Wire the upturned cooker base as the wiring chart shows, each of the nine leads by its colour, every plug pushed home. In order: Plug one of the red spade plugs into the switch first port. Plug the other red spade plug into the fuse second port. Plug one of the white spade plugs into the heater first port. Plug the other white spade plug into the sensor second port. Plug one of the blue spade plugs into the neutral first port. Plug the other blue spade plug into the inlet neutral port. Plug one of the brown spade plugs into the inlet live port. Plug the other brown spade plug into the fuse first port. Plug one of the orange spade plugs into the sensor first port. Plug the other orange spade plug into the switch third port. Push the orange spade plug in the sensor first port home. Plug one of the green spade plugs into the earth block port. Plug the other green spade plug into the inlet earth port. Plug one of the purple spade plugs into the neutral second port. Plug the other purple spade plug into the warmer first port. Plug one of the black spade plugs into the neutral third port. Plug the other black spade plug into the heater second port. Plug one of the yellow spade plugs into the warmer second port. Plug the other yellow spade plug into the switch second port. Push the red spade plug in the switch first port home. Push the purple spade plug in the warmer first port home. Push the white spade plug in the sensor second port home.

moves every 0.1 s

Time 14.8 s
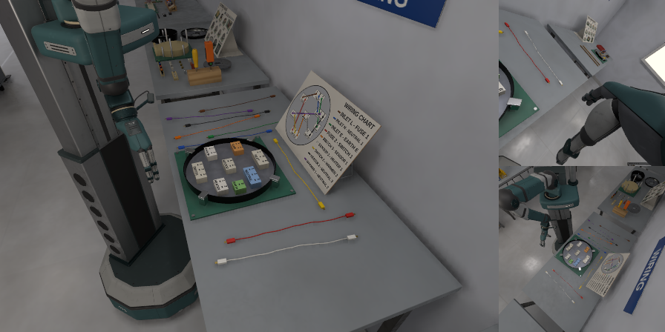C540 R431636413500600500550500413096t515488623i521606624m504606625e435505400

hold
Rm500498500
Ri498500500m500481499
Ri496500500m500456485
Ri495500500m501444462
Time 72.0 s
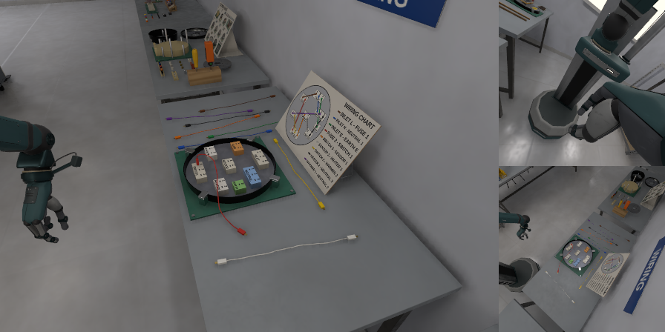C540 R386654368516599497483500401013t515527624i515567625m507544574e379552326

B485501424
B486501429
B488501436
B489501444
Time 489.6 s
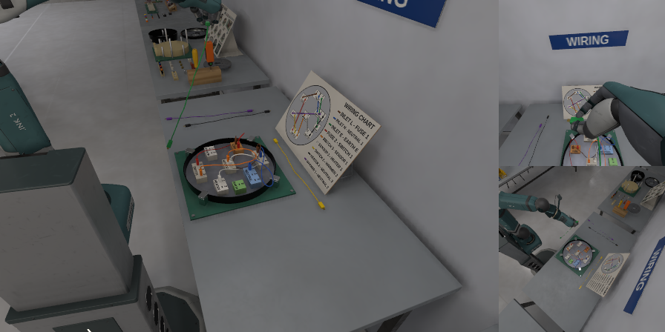C540 R475556472491574567599510503001t514535624i516557625m506545563e391530370

Rt501506498i501494498
Rt501506499m500500501
hold
hold
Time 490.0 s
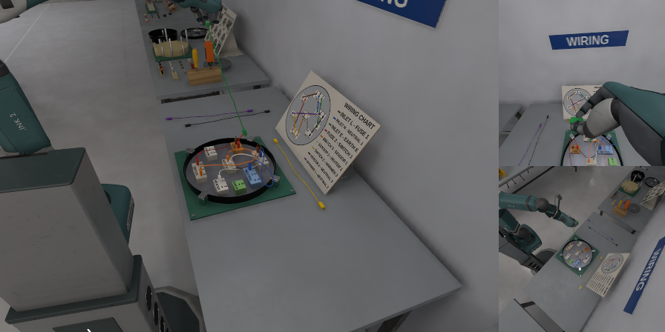C540 R475556472491574567599510503002t514534625i516558625m506545564e391530370

hold
hold
hold
hold
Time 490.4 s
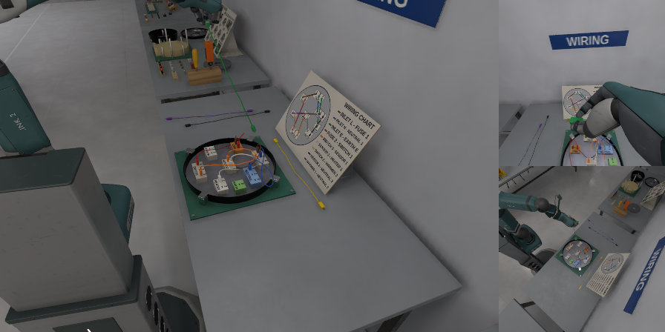C540 R475556472491574567599510503002t514534625i516558625m506545564e391530370

hold
hold
B498500499
B491500498
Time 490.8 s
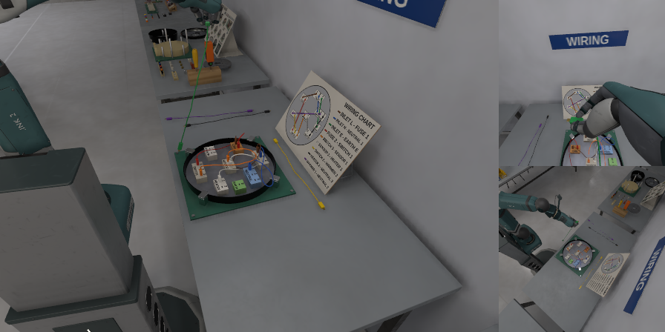C540 R475556472491574567599510503002t514534625i516558625m506545564e391530370

B481500497
B471500494
B462500492
B454501490
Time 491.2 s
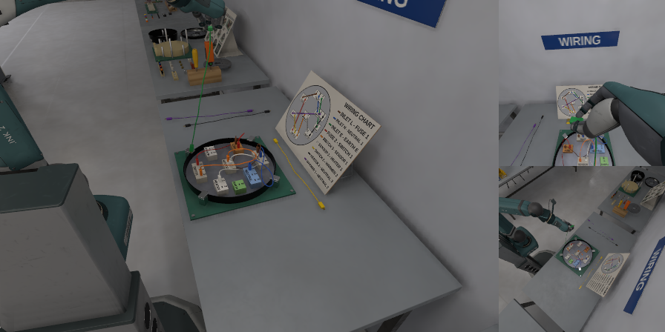C540 R478556458491574567600510502002t514534625i516558625m506545564e393530359

B447501489
B441501489
B435501490
B431501489
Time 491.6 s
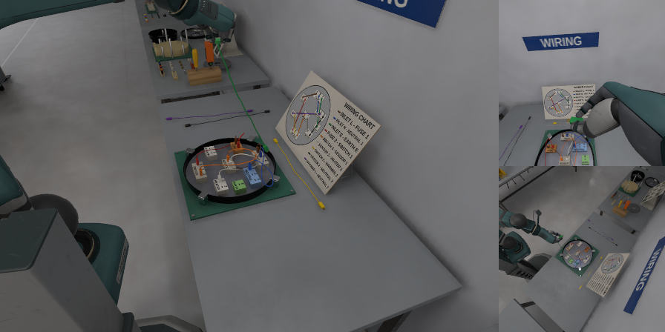C540 R486556431494574567600510499002t514534625i516558625m506545564e396530336

B428501488
B426501488
B426501488
B427501488
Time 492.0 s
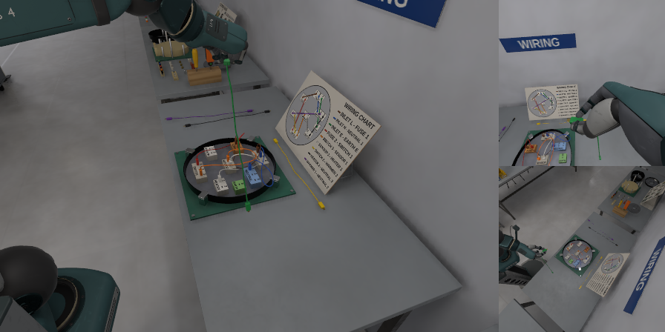C540 R493556398496574567599510495002t514534625i516558625m506545564e400530306

B430501488
B434501489
B439501490
B445501491
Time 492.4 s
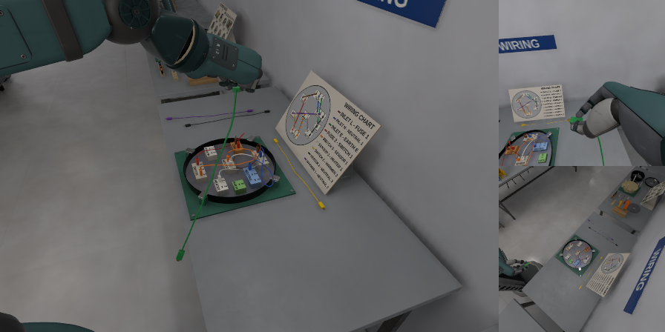C540 R499556368498574568599510492002t514534625i516558625m506545564e403530279

B452500493
B460500495
B469500495
B479500495
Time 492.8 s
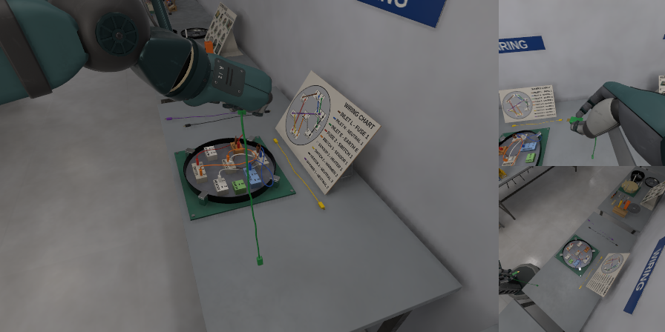C540 R501556351499574568599510490002t514534625i516558625m506545564e404530262

B489500498
hold
hold
hold
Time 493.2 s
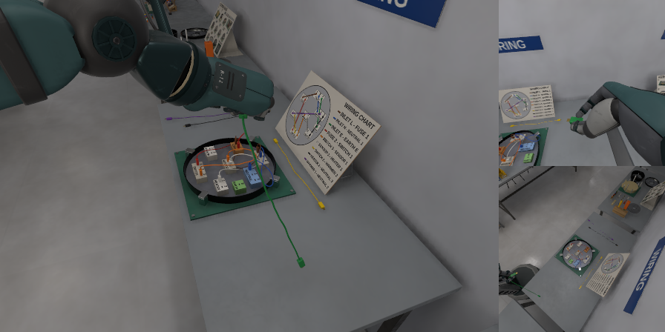C540 R501556350500574567599510490002t514534625i516558625m506545564e404530260

R500500499
hold
hold
hold
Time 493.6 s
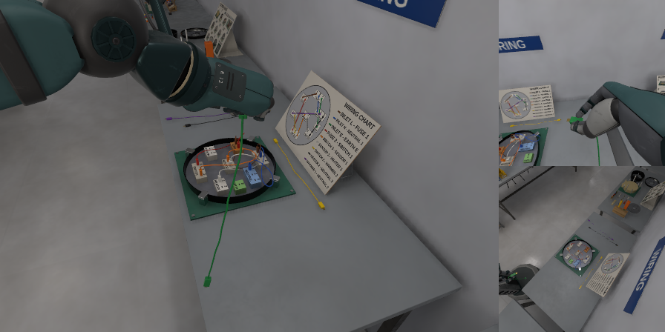C540 R501556350500574567599510490002t514534625i516558625m506545564e404530260

hold
hold
hold
hold
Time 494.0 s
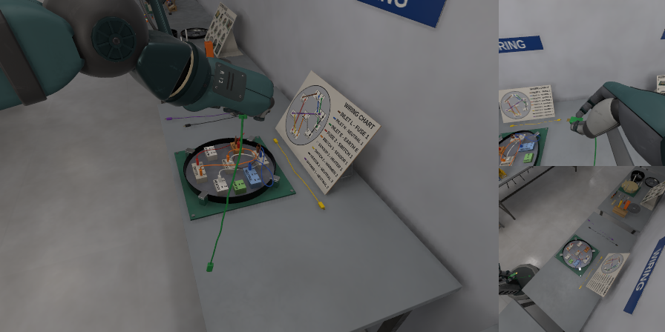C540 R501556350500574567599510490002t514534625i516558625m506545564e404530260

R501512500501501499500
R503526501503501498500
R504542503506501495500
R505552504507501493500
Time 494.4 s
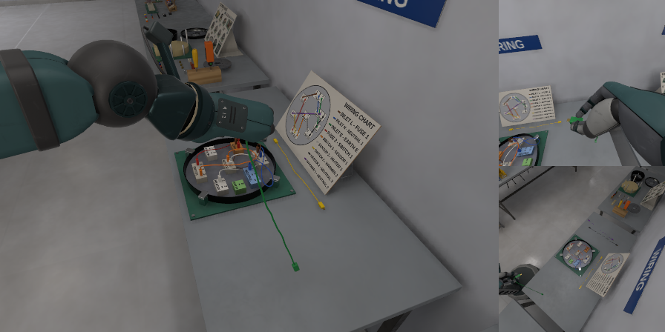C540 R503569351504570571599506489002t514534625i516558625m506545564e403530259

R502554504505500494500t501508497
R500550504503499497500t500509497i501492498
R498547505501499499500t501511497i502490497m500500499
R496545507500498500500t501508497i502491497
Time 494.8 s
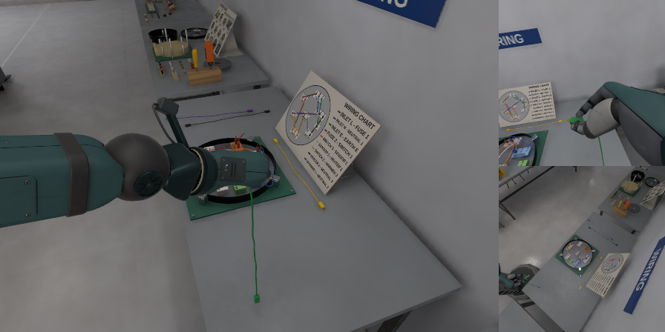C540 R503589353506567574600502491001t514535624i516558626m506545563e405530260

R493540514500496500500t501507498i501492497
R490536520500495500500t501506498i501493498
R488533524500494500500i500494498m500500501
R486532526500493500500
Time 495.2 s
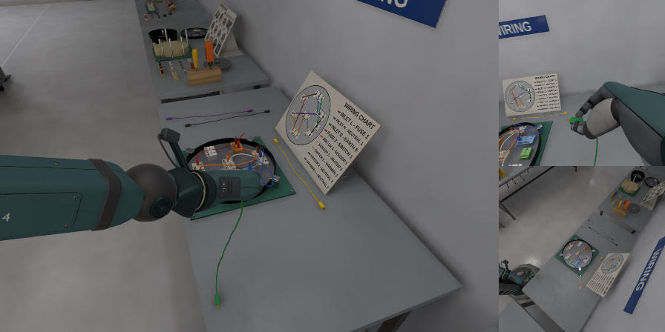C540 R498604361501567574600501498002t514534624i516558625m506545563e412529266

R484531528500493500500t501507498i501493498
R482530529500493500500t501509497i501491497
R482529530500493500500t501510497i502490497m500500499
R481528532500492500500t501512497i502488496
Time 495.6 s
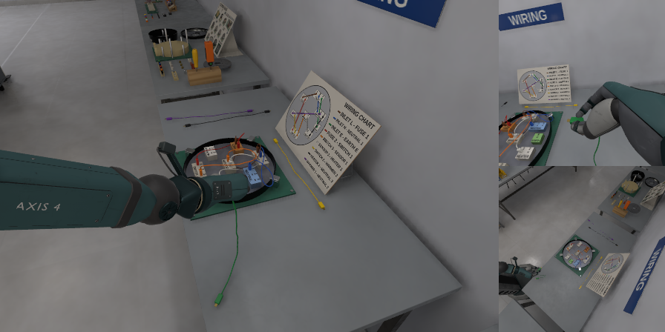C540 R491616373493567574600501508001t514535624i516558625m506545563e420530275

R480527535501492500500t501513496i502487495
R479527538501492500500t502514496i502486495
R477527538500492500500
R476526539500492500500m500501500
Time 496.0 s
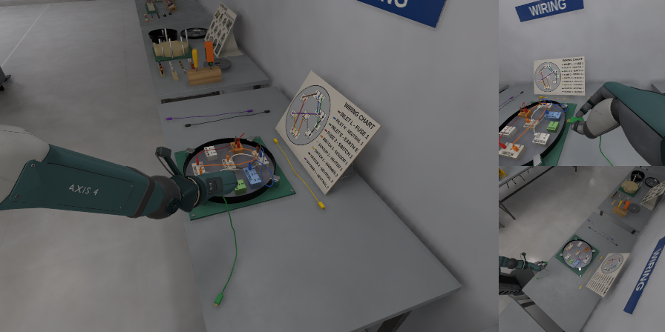C540 R483628388484567572598501520001t514535624i516557625m506545563e427533287

R476527539500492500500
R476528540501492500500
R476530541501492500500
R476530541500492500500
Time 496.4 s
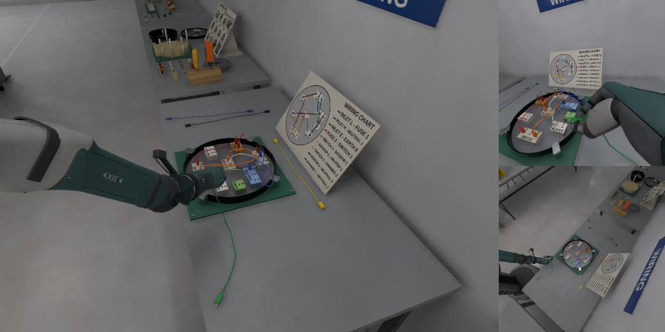C540 R473640404476567570595501531002t514535624i516557625m506545563e431539302

R475530541500493500500
R475530542500493500500
R474529545501493500500
R474527547501493500500
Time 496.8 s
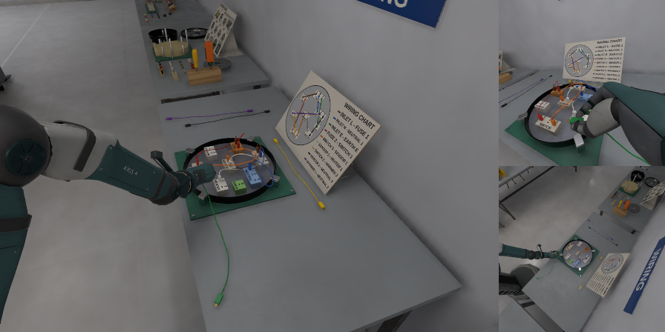C540 R463652422469567567591501541002t514535624i516557625m506545563e433550318

R472526549500493500500
R472526548500493500500
R474528542500494500500
R479530532501495500500
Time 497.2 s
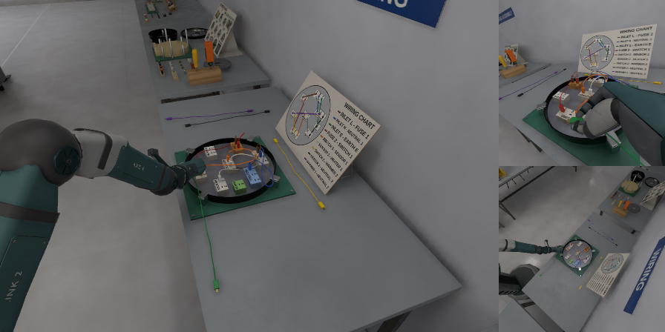C540 R452663440463568564587502549002t514535624i516557625m506545563e431563332

R488533518
R496533507
R500527501
R501519500t502509497i502490496
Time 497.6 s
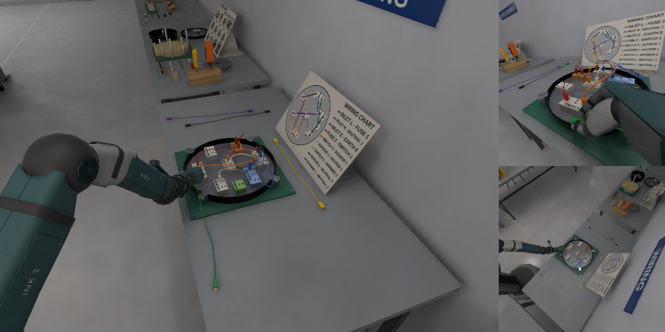C540 R449676443462567564586501551002t514535624i516557625m506545563e431574339

R501509500t501506499i501494498
hold
Rm500499501
Rt501507498
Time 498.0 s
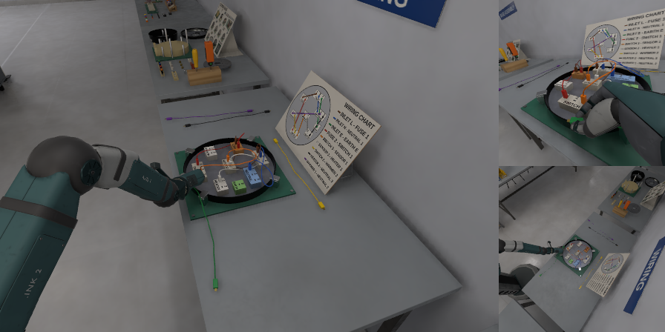C540 R450677443462567564586501550002t514534625i516558625m506545563e432575340

hold
R500500500t501506498i501495498m500500501
R500501500499500501500t501505499i501496499m500500502
R500503500499501502500t500504499m500500503
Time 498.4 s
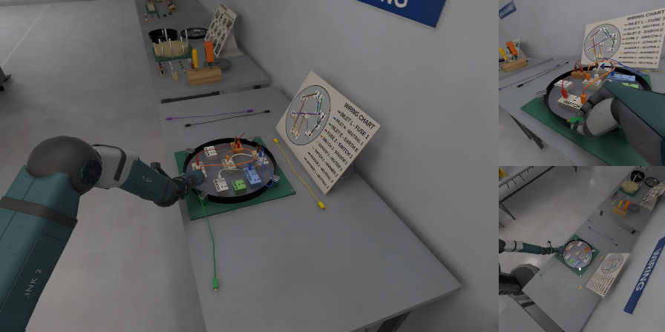C540 R450677443462567563587502550002t514534625i516558625m506544565e432575340

R500504500i500496499
R500505499m500500502
R500505499t501504499
R500505500499500500500
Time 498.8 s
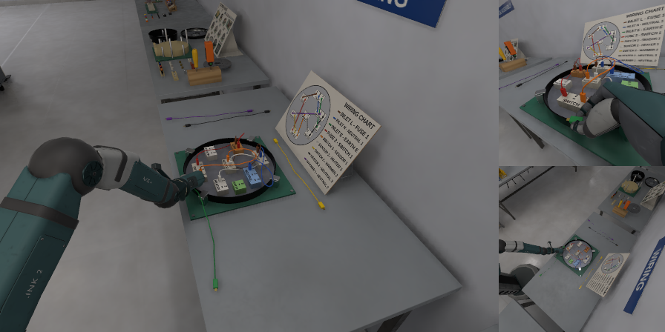C540 R450679443461567564587503549002t515534625i516558626m506544567e432576340

R500505500
hold
hold
Rt499503499m500500501
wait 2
R500491500t499508497i501491497m500500501
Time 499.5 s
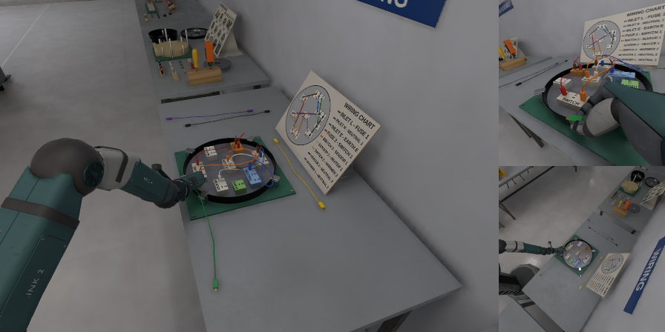C540 R450679443461567563587504550002t515534625i516558625m506544568e432577340

R500480500500499499500t500515495i503485494m500500499
R503470500499496494500t501517494i503483493m500500498
R507468499497492487500t501511497i502489496m500500497
R514474499494486477500t501509498i501492498m500500497
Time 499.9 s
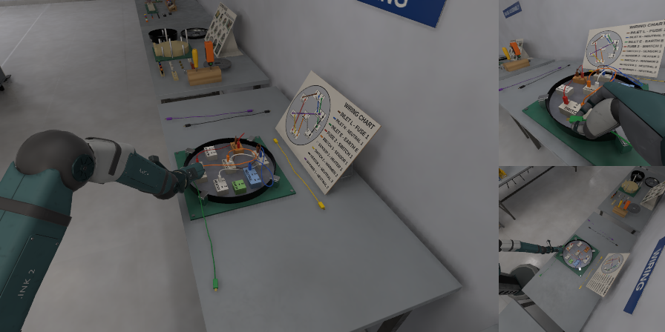C540 R451669443464572560584497554001t514534624i516557625m507544566e431570336

R519483498491480468500m500500497
R524488497489477462500
R527489496489476460500t502511497i502489496m500501498
R529490495488476461500t501510497i501490496
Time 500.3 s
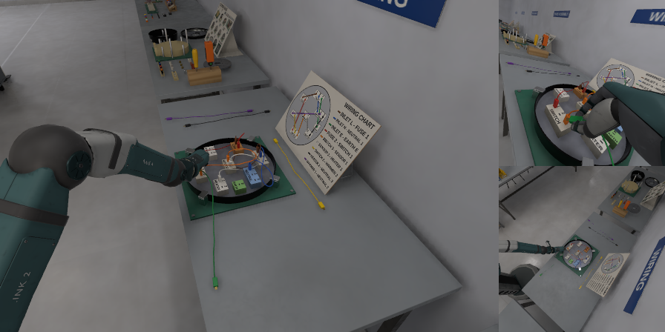C540 R461664441490591541555471578002t514535625i516558626m507545563e434566333

R530491496488477461500t502512496i502488495
R533491496487477461500t502514495i502487495
R534492496487477460500t502516494i503485494
R534493496486477460500t502518494i503483494
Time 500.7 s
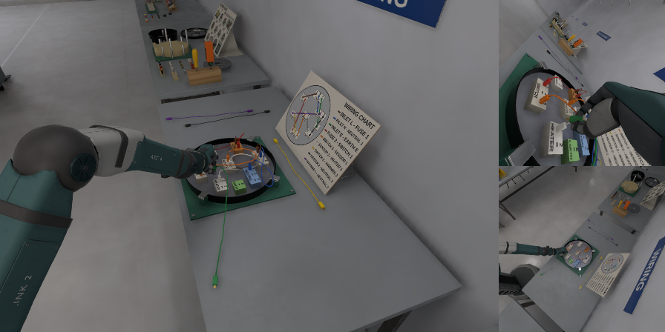C540 R476661439531591528508469595002t514535624i516557625m507545563e437566332

R533496496486478462500t502519493i503481492
R526505497489483470500
R518517498493489480500
R510527499496495490500t503519493
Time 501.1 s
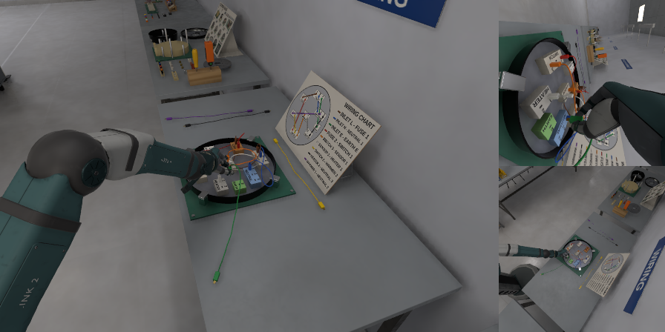C540 R488662437561575526474488596001t514535624i516557625m507545563e440569333

R506530500t502513496i502487495
R507523502t502508498i501492497
R511513504500501500500
R512505504500502500500
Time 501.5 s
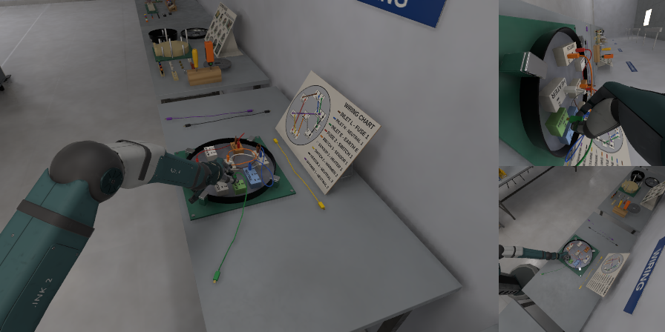C540 R491671438563574525473490596002t514534624i516557625m507545563e442576336

R510501503
R506500502
hold
hold
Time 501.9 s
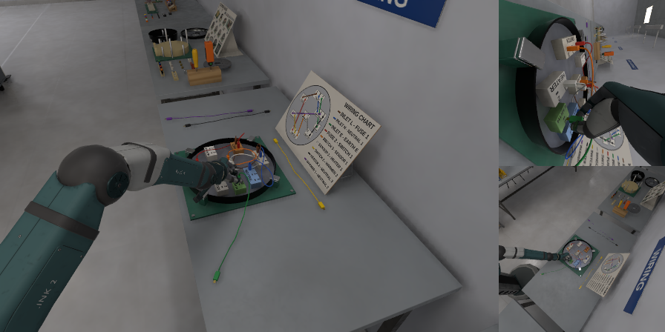C540 R494672439563574525474490596002t515534625i516557625m507545563e444577337

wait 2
R500501500498500501500
R499503500497500502500
R499505500
R500506500499500501500
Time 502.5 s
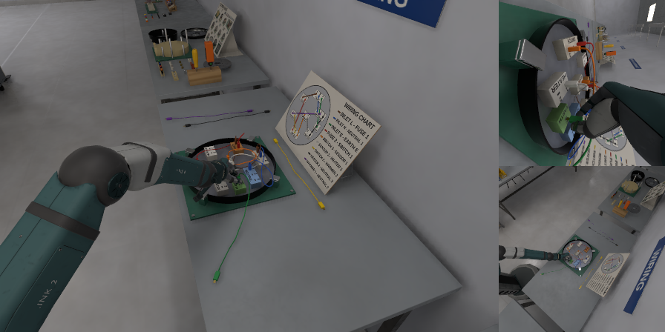C540 R494673439562575523474492596002t515534625i516557625m507545563e444578337

R500505500
R500503500
Rt502511497i502490497
Rt502513496i502488496
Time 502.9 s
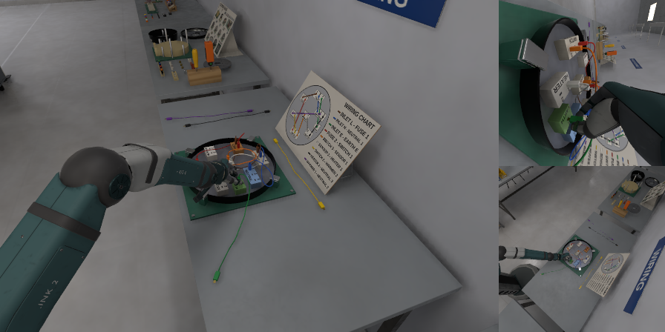C540 R494674439562576522474493596002t514534624i516557625m507545563e444579337

Rt502515495i502486495
Rt503517494i503484493
Rt503518493i503482492
Rt503519493i503481492
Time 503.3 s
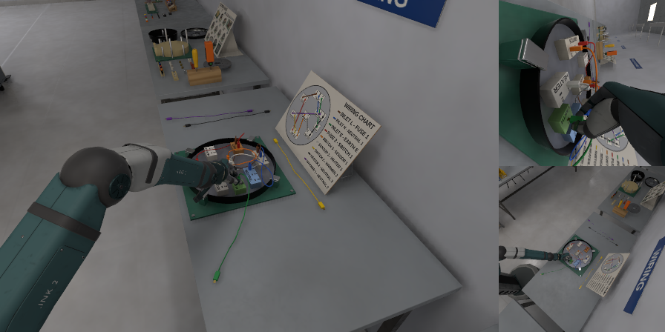C540 R494674439562576522474493596001t514535624i516557625m507545563e444579337

Rt504520493i504480492
R501501499501501501500t504521492i504480491
R501502499503502502500i504479491
R501504498504504503500i499478490
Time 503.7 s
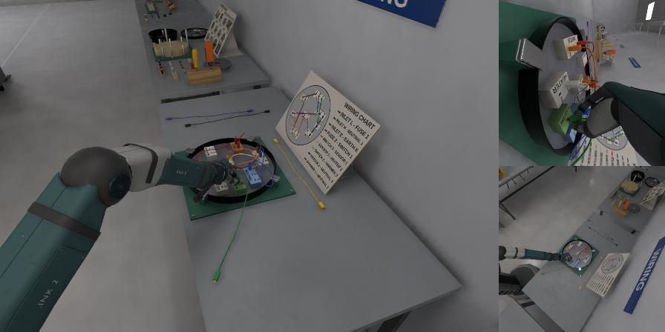C540 R494674439561576523476490597000t513536624i518557625m507545563e444579337

R501505498505504504500
R501506498505504504500t506520492i504479491
R500508499505503503500
R500509499504503503500
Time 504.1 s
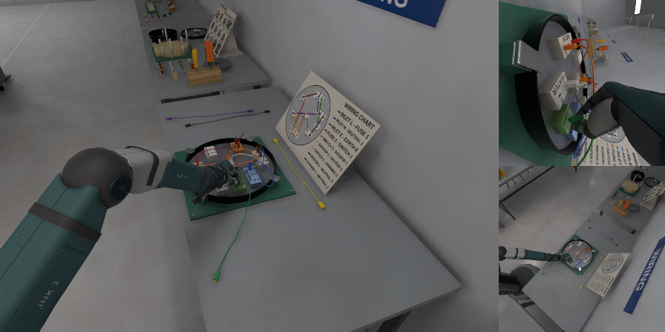C540 R494675439559577526481482597000t512536624i516558625m507545563e444579337

R500510499503502502500
R500509499502501501500
hold
hold
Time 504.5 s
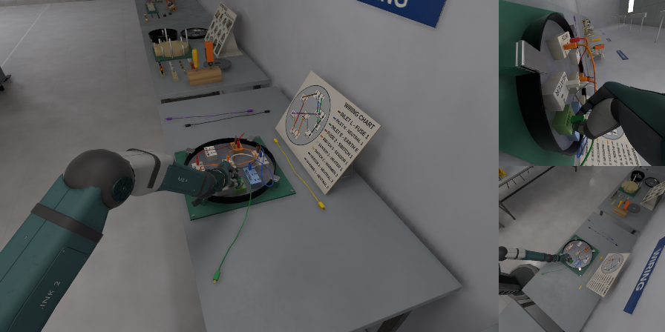C540 R494676439558577528483478596000t512536623i516558625m507545563e445580337

hold
hold
R500503500t504510497i502489496
R500501500t500499500i500499500
